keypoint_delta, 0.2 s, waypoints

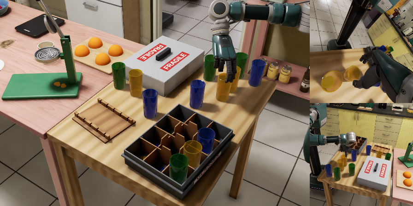R 255 704 1034, 0 100 -1, 17 -1 -99, 66, tips 15 6 124, 23 87 125, 7 87 126, -10 40 66, -21 39 59. Camera 832, 0 63 77, 100 0 0

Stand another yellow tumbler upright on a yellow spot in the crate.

R504502510500499506502499498t500500500m500500500r500500499l500500500
